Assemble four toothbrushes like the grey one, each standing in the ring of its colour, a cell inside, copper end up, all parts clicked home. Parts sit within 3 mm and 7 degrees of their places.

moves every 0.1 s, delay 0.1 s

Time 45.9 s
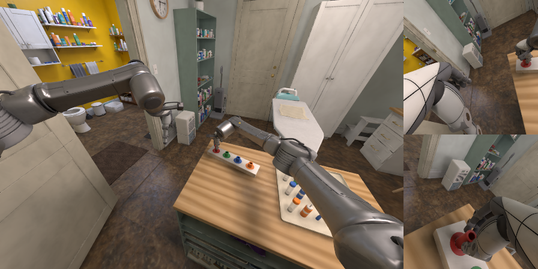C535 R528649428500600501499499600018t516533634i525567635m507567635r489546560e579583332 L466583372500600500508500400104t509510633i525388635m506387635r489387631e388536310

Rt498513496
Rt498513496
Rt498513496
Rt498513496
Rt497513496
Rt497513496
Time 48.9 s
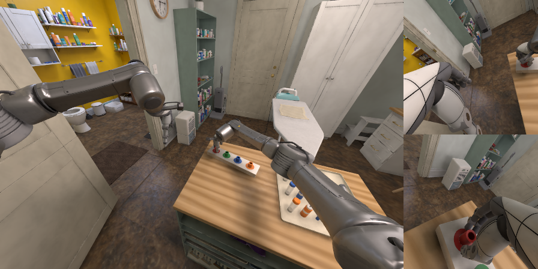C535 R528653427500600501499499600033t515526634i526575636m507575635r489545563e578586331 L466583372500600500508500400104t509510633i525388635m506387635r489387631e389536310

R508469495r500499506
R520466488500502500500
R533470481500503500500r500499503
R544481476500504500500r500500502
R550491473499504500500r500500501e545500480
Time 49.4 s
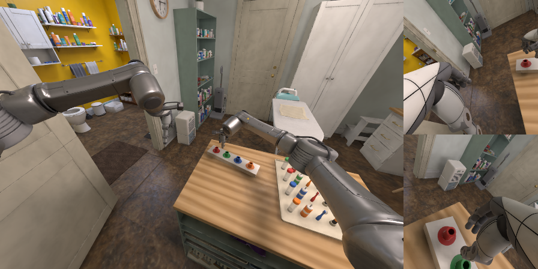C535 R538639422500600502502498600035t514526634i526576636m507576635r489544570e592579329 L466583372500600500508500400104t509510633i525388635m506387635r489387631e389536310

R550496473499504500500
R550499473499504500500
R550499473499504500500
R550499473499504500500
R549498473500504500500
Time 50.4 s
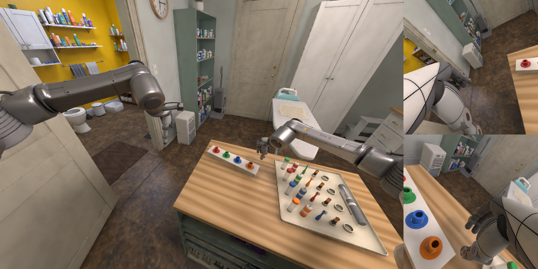C535 R591637394501600503517497599035t514526634i526576636m507576635r489544571e635572299 L466583372500600500508500400104t509510633i525388635m506387635r489387631e388536310

R549497473500504500500
R548498473500503500500
R548498473500503500500
R548498473499504500500
R548498473499504500500
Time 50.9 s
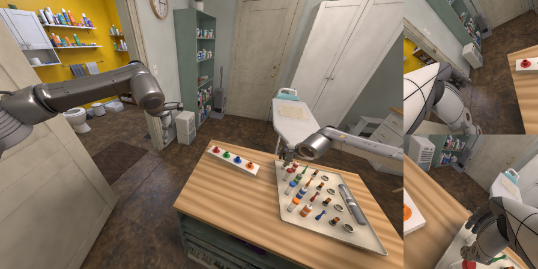C535 R617637380501600503523497597035t514526634i526576636m507576635r489544571e647562280 L466583372500600500508500400104t509510633i525388635m506387635r489387631e388536311

R548498473500504500500
R549498473500504500500
R549499473500504500500
R548501473500504500500
R545506475500504499500
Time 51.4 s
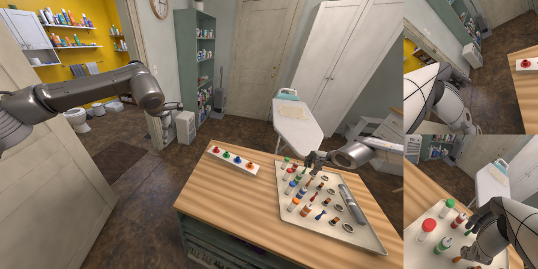C535 R644637366501600503530497595035t514526634i526576636m507576635r489544571e652550265 L466583372500600500508500400104t509510633i525388635m506387635r489387631e388536311

R539514479501504499500
R528520484501504500500
R516522490500503500500
R506517495
R501508497
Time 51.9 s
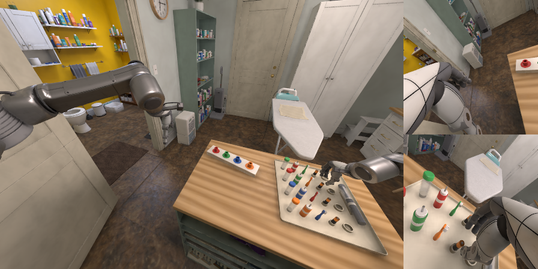C535 R659646358501600503536497593035t514526634i526576636m507576635r489544571e653549260 L466583373500600500508500400104t509510633i525388635m506387635r489387631e388536311

hold
hold
hold
hold
hold
R498499500
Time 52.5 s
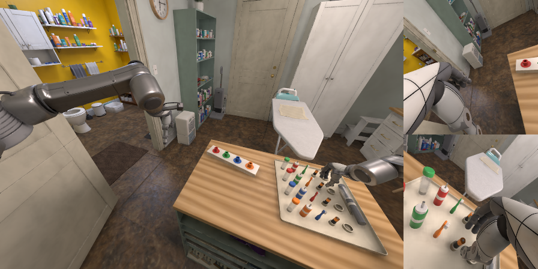C535 R660647358502600503536496593035t514526634i526576636m507576635r489544571e653550260 L466583372500600500508500400104t509510633i525388635m506387635r489387631e388536311

hold
R498498500
hold
hold
R499506498t500501500i500498500m500499500
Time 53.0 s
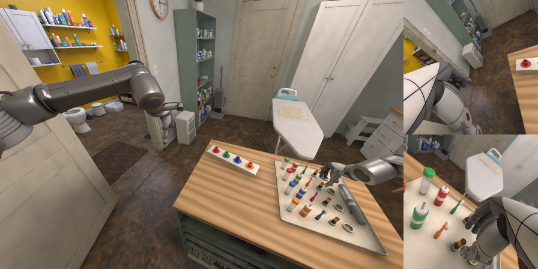C535 R659647358502600503536496593035t514526634i526576636m507576635r489544571e653550260 L466583372500600500508500400104t509510633i525388635m506387635r489387631e388536311

R499513498t501504500i500495500m500495500
R499515498i500495500
R499512499t501504500i500495500m500495500
R498506499t499500500i500499500m500499500
Rt500504499i500497499m500498499r500500499
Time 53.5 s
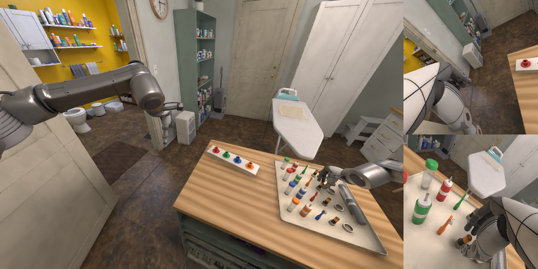C535 R659654358502600503536497593025t515530634i526571636m507571635r489544571e653554261 L466583372500600500508500400104t509510633i525388635m506387635r489387631e388536311

Rt500500501i500499500m500499500r500499500
R499498498t499500500m501500500
Rt500504499i499497499m500498499r500500499
Rt500501500i500501500m500499500r500501500
R499499499t500503500i500497500m500497500
Rt500502501m500497501r500500501
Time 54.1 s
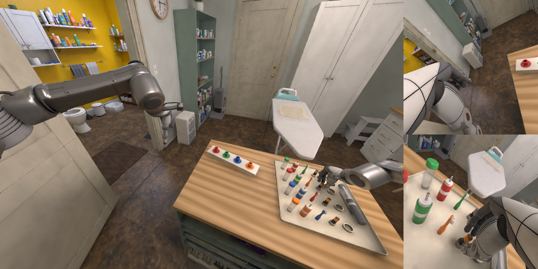C535 R659654358502600503536496593019t516533633i525568635m507569634r489543570e653555261 L466583372500600500508500400104t509510633i525388635m506387635r489387631e388536311

Rt501504500i500496500m500496500
Rt501504500i500495500m500496500
Rt501504500i500495500m500495500
Rt501504500i500495500
Rt501504500i500495500m500495500
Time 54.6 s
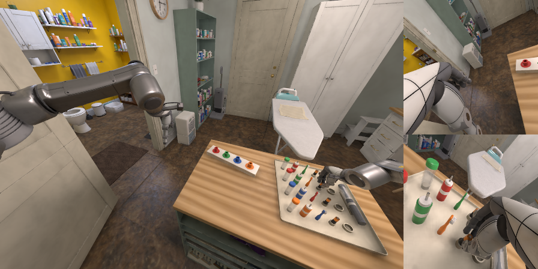C535 R659654358502600503536496593010t516537634i526563635m507564635r489544571e653555261 L466583372500600500508500400104t509510633i525388635m506387635r489387631e388536311

Rt500499500i500495500m500501500
Rt500502499i500499499m500499499
Rt501507498i499499499m500497499r500500499
Rt501512496i499498498m500495498r500500497
Rt501509498m500496499
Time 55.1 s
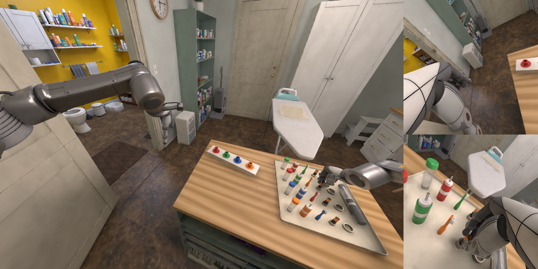C535 R659654358502600503536496593007t516538634i526560635m507562635r489544571e653555261 L466583372500600500508500400104t509510633i525388635m506387635r489387631e388536311

R499493499t501507498m499496498r500500497
R499484499t500507498m499495498r500500497
R497472499t500507498r500500497
R495461500t500508498r500500497
R488455503t500508498r500501497
